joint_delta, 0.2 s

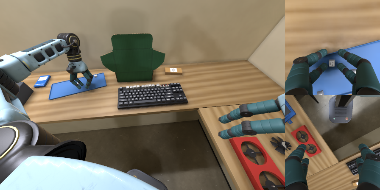R joints 118 51 -72 127 129 -108 -5, 284 -151 1255, 0 0 -100, 0 100 0, 112, tips 19 -66 131, 19 66 131, -19 66 131, -19 -66 131. L joints 87 82 -90 80 -82 103 118, 382 512 1040, -27 -15 -95, -49 87 0, 22, tips 19 19 131, 19 -19 131, -19 -19 131, -19 19 131. Torso joints 778. Base. Camera 123 33 1474, 58 27 -77, 42 -91 0

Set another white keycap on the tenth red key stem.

R500500500499500500500500t500500500i500500500m500500500r500500500 L497500498501500495500501t500500500i500500500m500499501r500500501 B500500500
